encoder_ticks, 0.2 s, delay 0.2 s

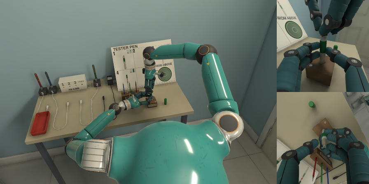R joints 141 42 -112 76 -55 75 85, 573 -60 125, 0 -1 -100, -83 56 -1, 17, tips 0 -18 146, 12 17 146, -12 17 146. L joints 60 41 -38 98 -70 22 -147, 568 -51 72, 34 -94 -5, -94 -34 0, 8, tips 0 13 145, 12 -13 146, -12 -12 146. Torso joints 389. Base. Camera -361 136 863, 78 -10 -62, -17 -98 -6
3655,2524,775,2908,1421,2904,3018,17,0,-18,146,12,17,146,-12,17,146,2734,2515,1612,3165,1247,2297,379,8,0,13,145,12,-13,146,-12,-12,146,389,0,0,2048

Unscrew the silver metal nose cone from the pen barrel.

3712,2509,677,2920,1503,2853,3538,17,0,-18,146,12,18,146,-12,16,147,2737,2518,1610,3167,1246,2295,383,0,0,-2,138,12,-2,142,-12,-1,142,388,0,0,2048
